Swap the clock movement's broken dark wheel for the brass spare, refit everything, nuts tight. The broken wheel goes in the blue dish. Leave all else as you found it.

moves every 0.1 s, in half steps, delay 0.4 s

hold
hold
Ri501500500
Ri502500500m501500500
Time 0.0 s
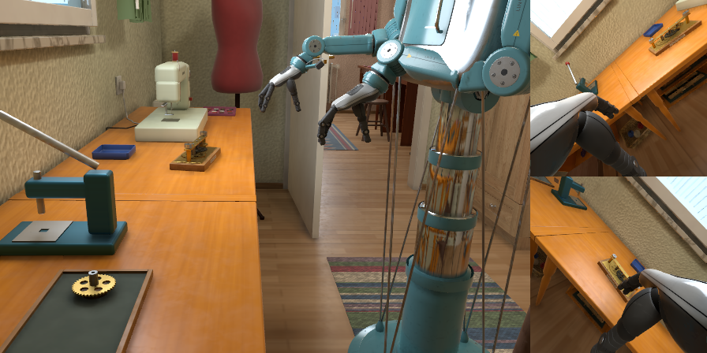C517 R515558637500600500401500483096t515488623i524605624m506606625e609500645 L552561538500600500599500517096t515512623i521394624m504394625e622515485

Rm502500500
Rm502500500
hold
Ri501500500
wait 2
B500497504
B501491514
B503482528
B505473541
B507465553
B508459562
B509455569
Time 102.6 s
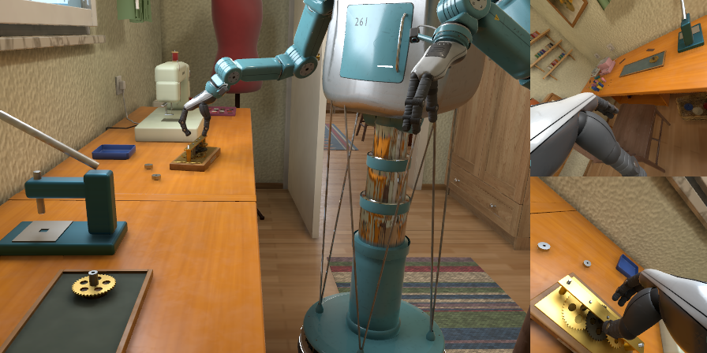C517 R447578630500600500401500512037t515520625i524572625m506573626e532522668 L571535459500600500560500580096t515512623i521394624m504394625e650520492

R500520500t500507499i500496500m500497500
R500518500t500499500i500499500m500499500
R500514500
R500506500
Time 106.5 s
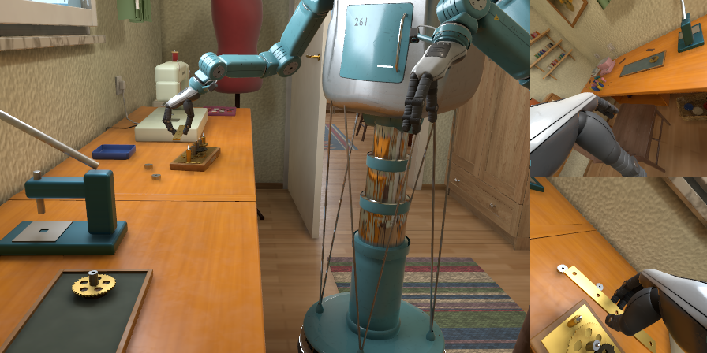C517 R434574611500600501401500486017t515531624i524563625m506563625e512521659 L571535459500600500560500580096t515512623i521394624m504394625e650520492

R476568461497484501500
R490572483
R498556495
R501532498
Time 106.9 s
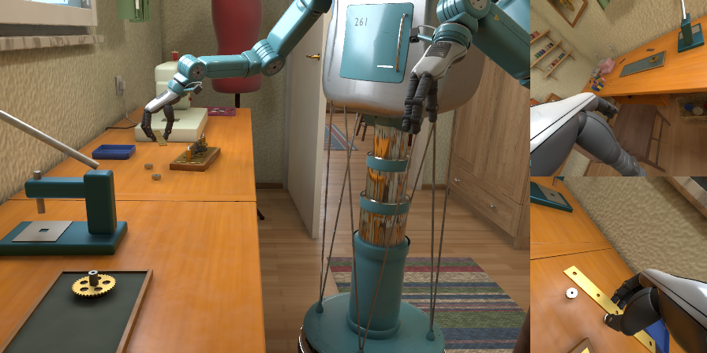C517 R422576594500600501406501465017t515531624i524563625m506563625e500519645 L571535459500600500560500580096t515512623i521394624m504394625e650520492

hold
hold
hold
R503514499
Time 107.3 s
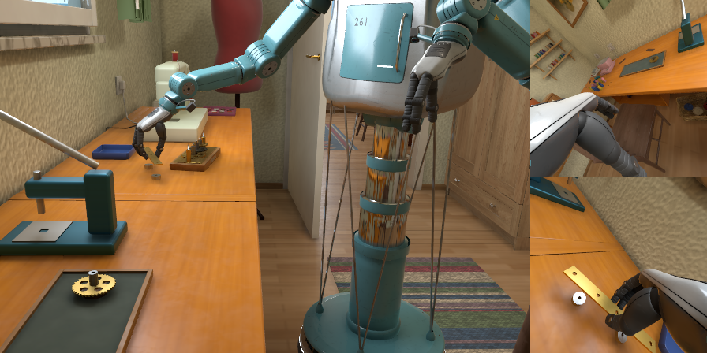C517 R419589591500600500408500460017t515531624i524563625m506563625e500521638 L571535459500600500560500580096t515512623i521394624m504394625e650520492

R503528499
R502532501
R499524502502500501500
R500518500
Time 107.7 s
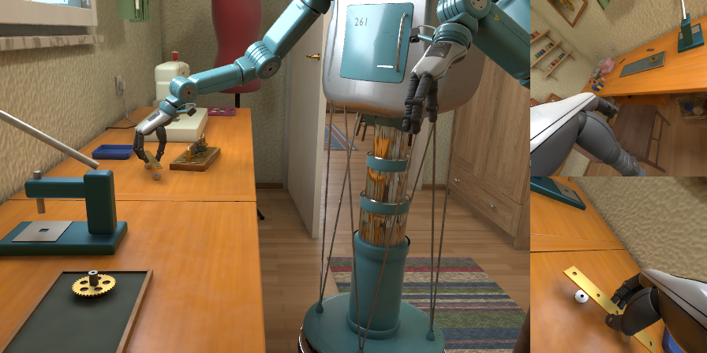C517 R419590591500600500408500461017t515531624i524563625m506563625e500521638 L571535459500600500560500580096t515512623i521394624m504394625e650520492

R501512498
R500506500
hold
hold
